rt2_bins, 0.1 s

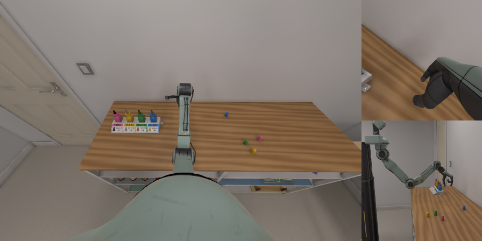R 745 60 148, 0 1 -100, 100 9 0, 30, tips 19 22 149, 19 90 149, 8 53 89, -13 48 80. Base. Head 5 50. Camera 107 6 758, 64 5 -77, 8 -100 0

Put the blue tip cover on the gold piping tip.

0 132 109 125 128 128 121 190 128 128 128 128 128 128 128 128 128 128 128 128 128 128 128 128 128
